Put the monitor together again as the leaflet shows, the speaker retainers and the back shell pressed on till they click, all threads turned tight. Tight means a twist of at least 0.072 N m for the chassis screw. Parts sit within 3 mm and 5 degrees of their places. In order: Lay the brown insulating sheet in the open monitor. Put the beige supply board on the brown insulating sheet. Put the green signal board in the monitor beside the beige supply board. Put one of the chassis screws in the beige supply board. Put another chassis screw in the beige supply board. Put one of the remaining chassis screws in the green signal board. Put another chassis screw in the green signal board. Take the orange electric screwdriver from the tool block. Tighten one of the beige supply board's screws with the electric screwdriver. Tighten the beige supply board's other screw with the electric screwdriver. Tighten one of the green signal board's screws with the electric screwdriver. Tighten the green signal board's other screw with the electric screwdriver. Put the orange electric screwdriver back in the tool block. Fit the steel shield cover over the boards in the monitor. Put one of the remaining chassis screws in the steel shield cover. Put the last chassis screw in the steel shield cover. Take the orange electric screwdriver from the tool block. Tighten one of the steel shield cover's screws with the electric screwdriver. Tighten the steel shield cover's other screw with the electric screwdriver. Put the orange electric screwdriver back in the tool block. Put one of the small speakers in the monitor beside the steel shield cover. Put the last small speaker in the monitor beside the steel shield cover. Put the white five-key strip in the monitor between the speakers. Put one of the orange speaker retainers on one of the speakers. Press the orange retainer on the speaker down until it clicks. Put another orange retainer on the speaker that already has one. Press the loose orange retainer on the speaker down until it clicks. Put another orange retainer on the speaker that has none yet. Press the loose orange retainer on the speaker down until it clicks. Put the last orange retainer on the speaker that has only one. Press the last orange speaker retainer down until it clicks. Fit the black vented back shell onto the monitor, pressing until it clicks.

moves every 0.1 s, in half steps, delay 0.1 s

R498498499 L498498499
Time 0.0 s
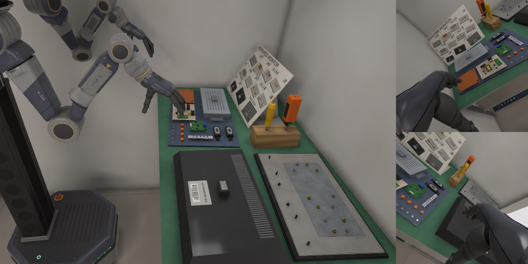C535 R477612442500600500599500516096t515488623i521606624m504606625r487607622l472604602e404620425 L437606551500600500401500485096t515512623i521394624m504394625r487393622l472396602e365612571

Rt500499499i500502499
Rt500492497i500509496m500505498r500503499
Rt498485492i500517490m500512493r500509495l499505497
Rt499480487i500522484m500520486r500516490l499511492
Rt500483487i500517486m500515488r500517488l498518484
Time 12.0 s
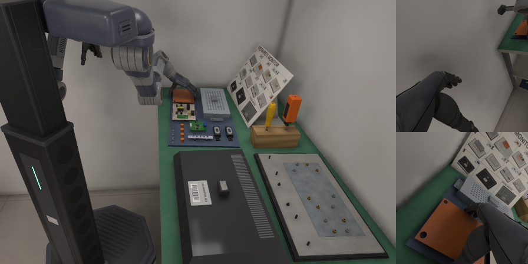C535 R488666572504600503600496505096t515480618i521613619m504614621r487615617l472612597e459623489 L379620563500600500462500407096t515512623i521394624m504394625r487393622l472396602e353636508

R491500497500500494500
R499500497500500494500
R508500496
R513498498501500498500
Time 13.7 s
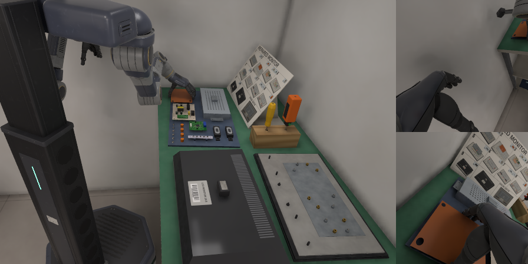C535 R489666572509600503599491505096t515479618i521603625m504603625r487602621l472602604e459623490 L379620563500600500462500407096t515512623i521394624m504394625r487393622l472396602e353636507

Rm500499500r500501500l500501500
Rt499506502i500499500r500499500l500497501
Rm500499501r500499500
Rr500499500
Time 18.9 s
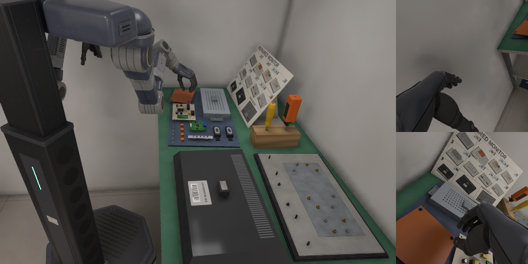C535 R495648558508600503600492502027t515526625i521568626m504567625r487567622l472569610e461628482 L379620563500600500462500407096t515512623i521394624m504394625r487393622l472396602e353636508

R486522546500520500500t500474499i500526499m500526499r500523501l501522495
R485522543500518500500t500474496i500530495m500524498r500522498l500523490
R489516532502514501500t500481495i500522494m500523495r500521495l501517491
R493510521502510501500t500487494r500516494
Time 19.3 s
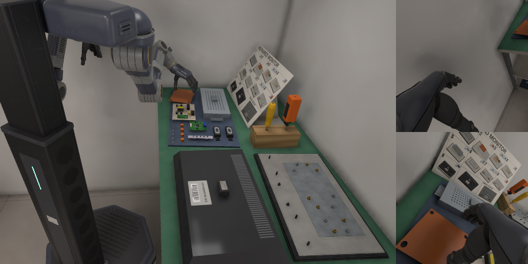C535 R492653568509600501599491489093t515493624i521601625m504600625r487599623l472599605e459620493 L379620563500600500462500407096t515512623i521394624m504394625r487393622l472396602e353636507

R497504508i500505497l501505497
Rt500497498m500502499l500504497
hold
R501498498
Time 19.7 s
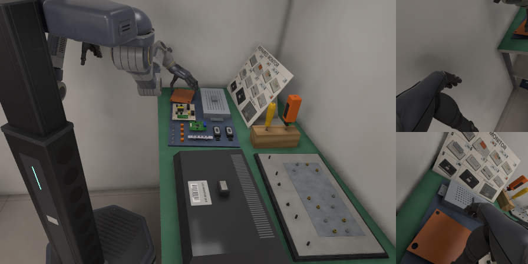C535 R491655571509600501598492484096t515480618i521613620m504614621r487614617l472609599e458617496 L379620563500600500462500407096t515512623i521394624m504394625r487393622l472396602e353636507

hold
hold
R497514497501500503500
R494530498502500507500
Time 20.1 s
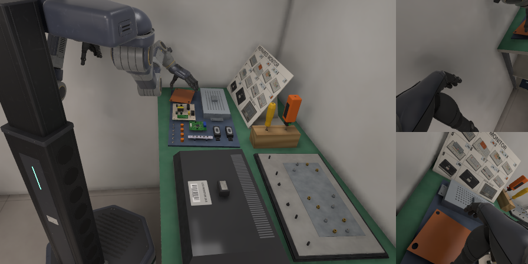C535 R491655571509600501598492484096t515480618i521614619m504614621r487615617l472612597e458617496 L379620563500600500462500407096t515512623i521394624m504394625r487393622l472396602e353636507

R496538499
R499536497501500504500
R499530497501498503500
R497522497500496500500
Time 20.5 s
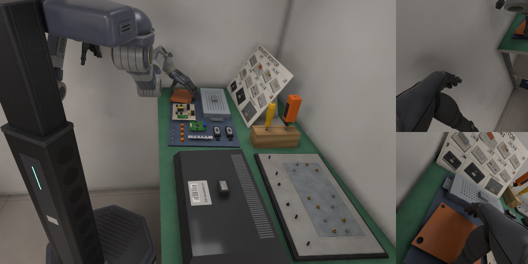C535 R490663571505600502599496484096t515480618i521614619m504614621r487615617l472612597e458617496 L379620563500600500462500407096t515512623i521394624m504394625r487393622l472396602e353636507

R497512497500494500500
R495502496500492500500
R496498499502492501500
R494498498502492501500
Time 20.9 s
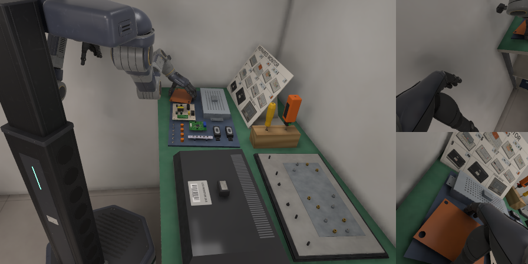C535 R489666571505600502599496489096t515480618i521614619m504614621r487615617l472612597e458619494 L379620563500600500462500407096t515512623i521394624m504394625r487393622l472396602e353636507

R495500496500492500500
R494500498500492500500
R496498499501492498500
R497498497501492498500
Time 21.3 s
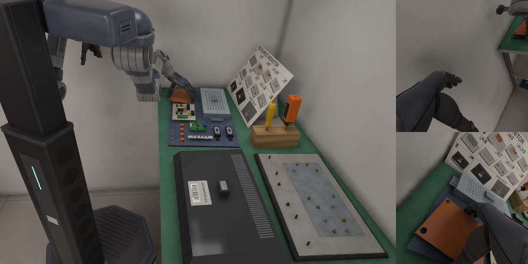C535 R487666571504600503600496495096t515480618i521614619m504614621r487615617l472612597e458621492 L379620563500600500462500407096t515512623i521394624m504394625r487393622l472396602e353636507

R495500496501494498500
R494500498501494498500
R494500498499492497500
R497500497499492497500
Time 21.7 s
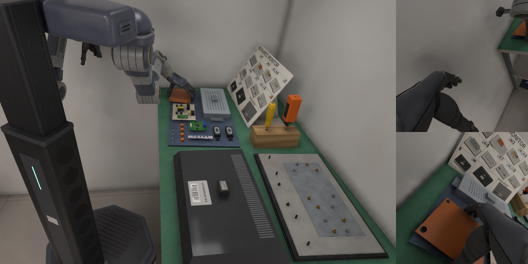C535 R486666571506600503600494500096t515480618i521614619m504614621r487615617l472612597e457622490 L379620563500600500462500407096t515512623i521394624m504394625r487393622l472396602e353636507

R499500497501494496500
R503500499501494496500
R509500499
R516498497501500498500
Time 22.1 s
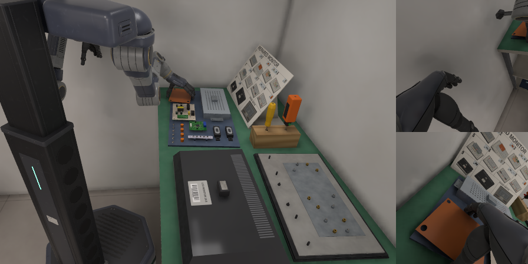C535 R486666571508600503599492505096t515480618i521614619m504614621r487615617l472612597e457624489 L379620563500600500462500407096t515512623i521394624m504394625r487393622l472396602e353636507

R513498498
hold
hold
Rt500504502i500496502m500496502r500497502l500491506
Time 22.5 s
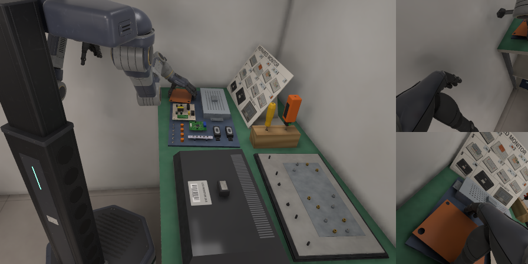C535 R489666571509600503599491505096t515480618i521614619m504614621r487615617l472612597e458624489 L379620563500600500462500407096t515512623i521394624m504394625r487393622l472396602e353636507

Rt500505503i500496503m500495503r500496503l500490507
Rt500503502i500496503m500495503
Rt500499499i500495503m500495503r500496503l500496502
Ri500493503m500495502r500495502l500496502
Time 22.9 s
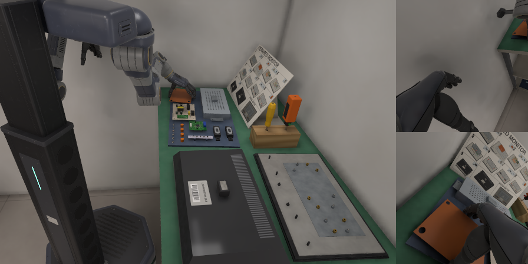C535 R488666571509600504599491505096t515481620i521610622m504609624r487611620l472602604e458624489 L379620563500600500462500407096t515512623i521394624m504394625r487393622l472396602e353636507

Ri500493503m500495501r500494502l500498501
Ri500499500m500495500r500494501l500502499
Rm500495500r500494500
Rm500495500r500495500
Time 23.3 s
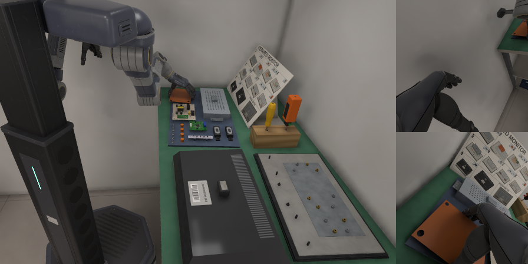C535 R489666571509600504599491505096t515479618i521605624m504603625r487604622l472600604e458624489 L379620563500600500462500407096t515512623i521394624m504394625r487393622l472396602e353636507

Rm500495500r500495500
Ri500499501m499500500l500498501
Rt500505502i500497501l500496502
Rm500501500
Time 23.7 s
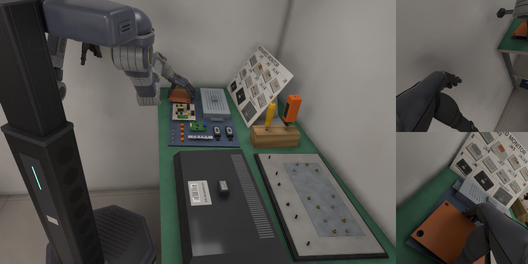C535 R489666571509600504599491505096t515478618i521604625m504601625r488599622l472601604e458624489 L379620563500600500462500407096t515512623i521394624m504394625r487393622l472396602e353636507

Rt499506502m501499500
Rt499504501m501497500
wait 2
R501496498
R501488498
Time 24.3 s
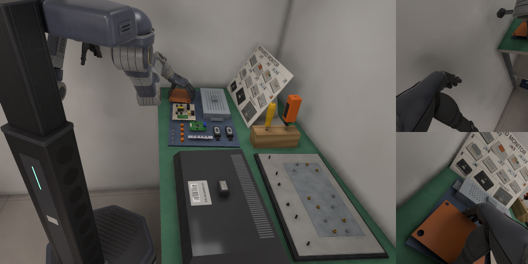C535 R489666571509600503599491505096t515481618i521604625m504601625r487600621l472598606e458624489 L379620563500600500462500407096t515512623i521394624m504394625r487393622l472396602e353636507

R501472496
R503456492
R509448475
R519444454
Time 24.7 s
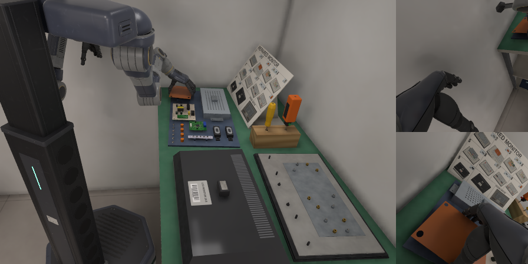C535 R489659570509600504599491505096t515481618i521604625m504601625r487600621l472598606e458623489 L379620563500600500462500407096t515512623i521394624m504394625r487393622l472396602e353636508

R528444432
R533442418
R535442415498498499500
R536440415
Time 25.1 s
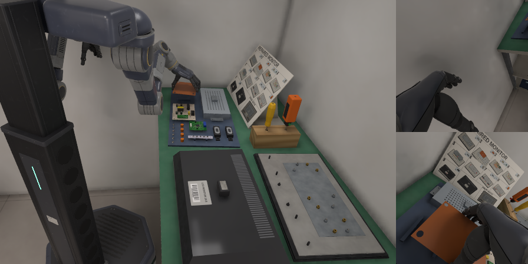C535 R495647556509600504599491505096t515481618i521604625m504601625r487600621l472598606e461629481 L379620563500600500462500407096t515512623i521394624m504394625r487393622l472396602e353636508

R536440415
R535440413t498502501
R535440413
R537442413
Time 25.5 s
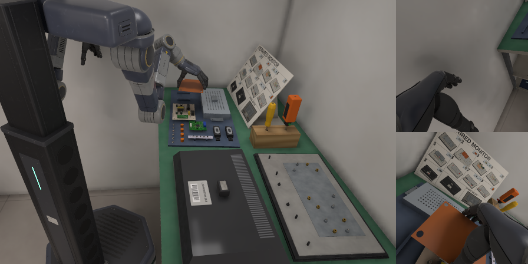C535 R503634537509600504599491506096t515480618i521604625m504601625r487600621l472598606e463633473 L379620563500600500462500407096t515512623i521394624m504394625r487393622l472396602e353636508

R539446414
R542450413
R547458410
R553466411
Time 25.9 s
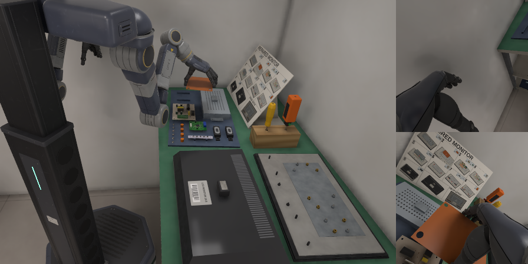C535 R511622519509600504599491506096t514480618i521604625m504601625r487599621l472598606e466635469 L379620563500600500462500407096t515512623i521394624m504394625r487393622l472396602e353636508

R559476411
R561486411t501503502
R565494413
R567496413
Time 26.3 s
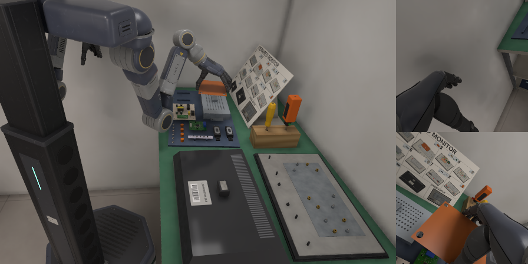C535 R524618499509600503599491506096t515479619i521604625m504601625r487599621l472598606e469635465 L380620563500600500462500407096t515512623i521394624m504394625r487393622l472396602e353636508

R567498413
R566500415
R568500416
R569498414
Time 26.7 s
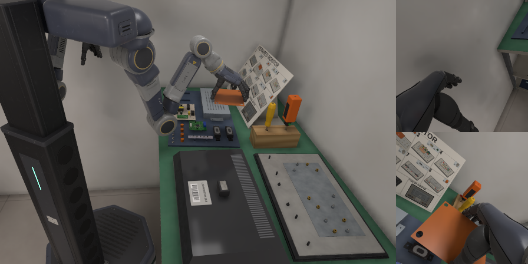C535 R539618481508600503599491506096t516479619i521604625m504601625r487599621l472598606e474636462 L380620563500600500462500407096t515512623i521394624m504394625r487393622l472396602e353636508

R569500414t498503501
R568504416
R569510418500498500500
R570518421
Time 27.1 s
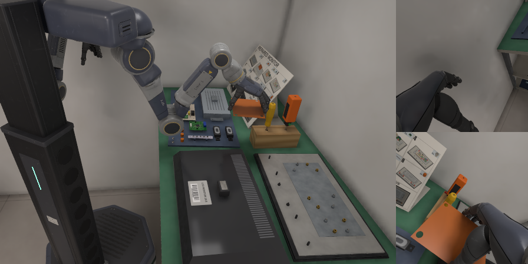C535 R555619463508600503599492506096t515479619i521604625m504601625r487599621l472598606e481634460 L380620563500600500462500407096t515512623i521394624m504394625r487393622l472396602e353636508

R573526426
R573536432
R573546439
R573554445
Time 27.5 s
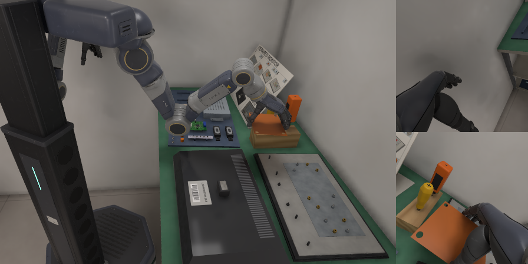C535 R571626447507600504599492507096t515479619i521604625m504601625r487599621l472598606e489631457 L380620562500600500462500407096t515512623i521394624m504394625r487393622l472396602e353636508

R572558447
R573558450
R572558451
R572560451
